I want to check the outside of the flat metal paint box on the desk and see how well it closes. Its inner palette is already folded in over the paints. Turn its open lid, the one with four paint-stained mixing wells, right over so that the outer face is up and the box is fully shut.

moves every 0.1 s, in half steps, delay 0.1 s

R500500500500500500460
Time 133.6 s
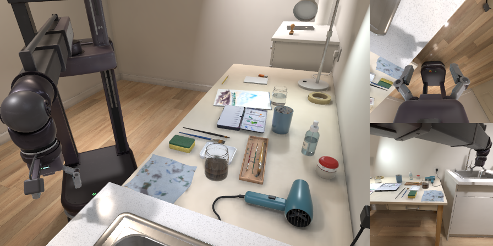C531 R433601345500600500406500465070e423552368

R508500508500500500460
R522500522500502498460
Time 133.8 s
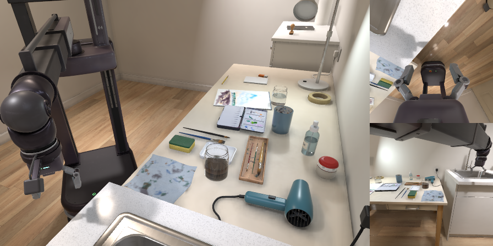C531 R433601345500600500406500465063e424552369

R541500543501506496460
R561500564499508494465
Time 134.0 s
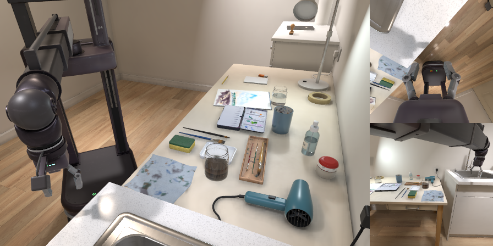C531 R437601350502600501406502467037e427552372

R572500577499508494500
R577498580499508494500
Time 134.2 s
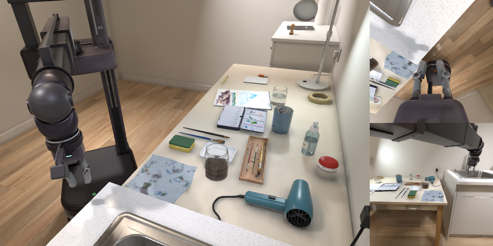C531 R445601358504600500405504469016e432552381

R577500580500510492500
R577500580500510492500
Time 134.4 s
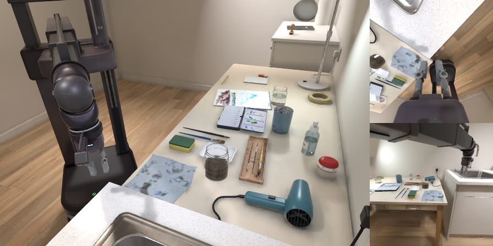C531 R454601367507600500404506473016e438552389

R577498580502508492500
R577498580501508494500
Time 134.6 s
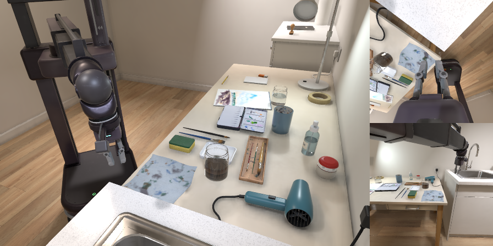C531 R462601376509600500403509476016e445552397

R578498578499510494500
R578498578500510492500
